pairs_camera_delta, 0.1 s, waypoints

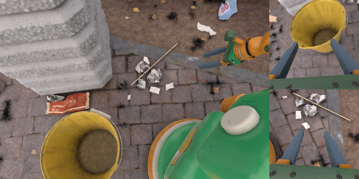R 288 -118 646, -45 7 89, 44 -85 29, 49. L -146 332 391, -26 -43 86, 96 -2 28, 80. Camera 846, -4 -37 -93

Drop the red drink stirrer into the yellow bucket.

R: position x=+12 y=-2 z=+53 rotation rx=-1.8 ry=+2.8 rz=+1.6 grip=-4 | L: position x=+0 y=-1 z=+0 rotation rx=-0.1 ry=+0.0 rz=+0.0
